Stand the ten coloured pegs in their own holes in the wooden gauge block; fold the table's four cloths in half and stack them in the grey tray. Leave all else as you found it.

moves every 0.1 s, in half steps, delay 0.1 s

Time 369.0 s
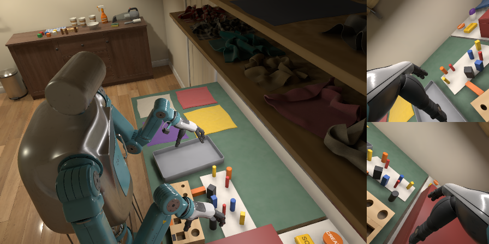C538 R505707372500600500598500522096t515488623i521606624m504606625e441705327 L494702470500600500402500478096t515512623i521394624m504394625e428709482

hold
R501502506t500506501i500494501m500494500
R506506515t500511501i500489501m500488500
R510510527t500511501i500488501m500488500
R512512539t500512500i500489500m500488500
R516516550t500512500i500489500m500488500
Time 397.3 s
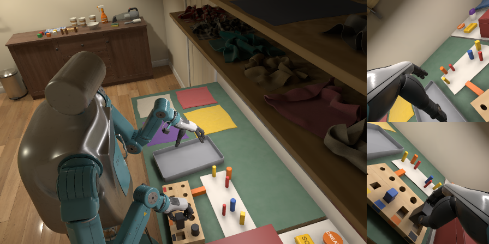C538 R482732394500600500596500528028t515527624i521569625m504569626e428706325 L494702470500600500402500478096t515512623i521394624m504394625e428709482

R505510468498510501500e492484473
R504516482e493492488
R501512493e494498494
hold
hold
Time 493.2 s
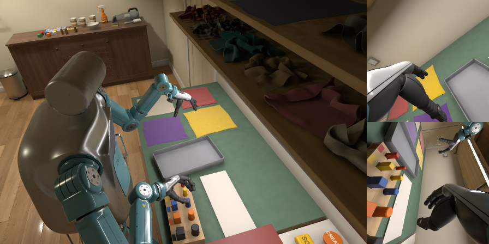C538 R493716409569572493531479593037t515521625i521573626m504573626e457690317 L489701531500600499411500454096t515512623i521394624m504394625e415703518

R521488509511520524500
R521488509511518524500
R521486509510518522500
R523486508508518523500
R524488510511520524500
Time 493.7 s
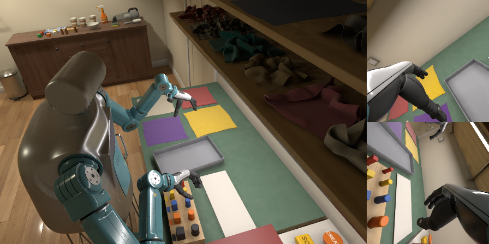C538 R497713412551585490551480584037t515521625i521573626m504573626e462692324 L489701531500600499411500454096t515512623i521394624m504394625e415703518

R524488510511520524500
R523488508511520524500
R521488509511518524500
R523488508511518524500
R523488508509518525500
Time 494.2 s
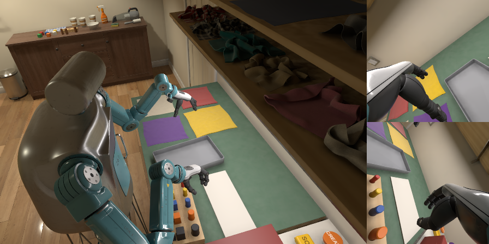C538 R503710414529595492568486572037t515521625i521573626m504573626e467692332 L489701531500600499411500454096t515512623i521394624m504394625e415703518

R523490508509520525500e521494525
R523490508510520522500
R522490506509518520500
R517492507508514519500
R515494506506512515500
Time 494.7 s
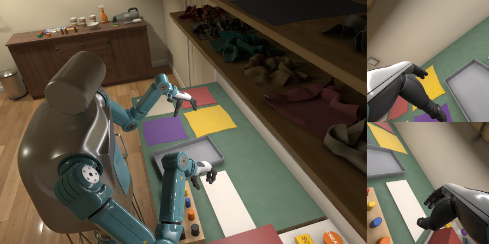C538 R507708417507600497581496558037t515521625i521573626m504573626e472691338 L489701531500600499411500454096t515512623i521394624m504394625e415703518

R511494503506510511500
R508496502504506507500
R503498501
hold
hold
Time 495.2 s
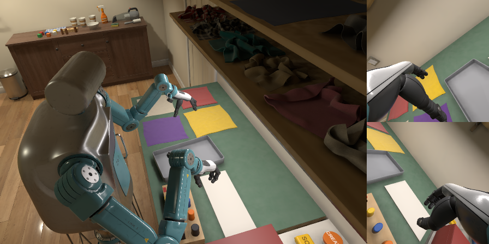C538 R509707417499600500585501553037t515521625i521573626m504573626e473691341 L489701531500600499411500454096t515512623i521394624m504394625e415703518

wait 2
B500502500
B500507500
B500515500
B499523501
L499502503500500500500 B499531501
